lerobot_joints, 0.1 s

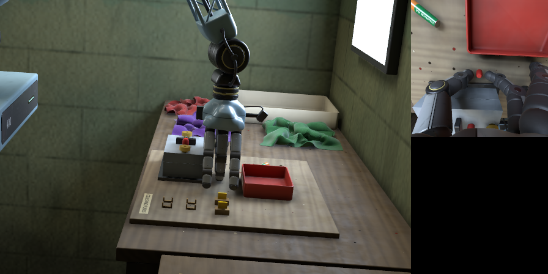R joints -40 42 -14 112 21 28 105, 594 298 835, 1 1 -100, -7 -100 -1, 24, tips 0 -25 175, 30 110 168, 0 22 177, -30 110 168. Torso joints 517. Camera 444 -1261 1326, 7 96 -26, 100 -5 7
{"j1.pos": -40.3, "j2.pos": 42.2, "j3.pos": -14.0, "j4.pos": 111.9, "j5.pos": 20.8, "j6.pos": 27.7, "j7.pos": 105.1, "grip.pos": 16, "thumb_x.pos": 0.0, "thumb_y.pos": -25.1, "thumb_z.pos": 175.2, "index_x.pos": 30.3, "index_y.pos": 110.2, "index_z.pos": 168.2, "middle_x.pos": 0.0, "middle_y.pos": 21.9, "middle_z.pos": 177.4, "ring_x.pos": -30.3, "ring_y.pos": 110.2, "ring_z.pos": 168.2, "t1.pos": 517.3}

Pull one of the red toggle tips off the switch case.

{"j1.pos": -40.4, "j2.pos": 42.1, "j3.pos": -14.1, "j4.pos": 112.1, "j5.pos": 20.8, "j6.pos": 27.7, "j7.pos": 105.1, "grip.pos": 21, "thumb_x.pos": 0.0, "thumb_y.pos": -28.4, "thumb_z.pos": 175.6, "index_x.pos": 30.3, "index_y.pos": 123.3, "index_z.pos": 158.3, "middle_x.pos": 0.0, "middle_y.pos": 24.9, "middle_z.pos": 177.9, "ring_x.pos": -30.3, "ring_y.pos": 123.3, "ring_z.pos": 158.3, "t1.pos": 517.2}
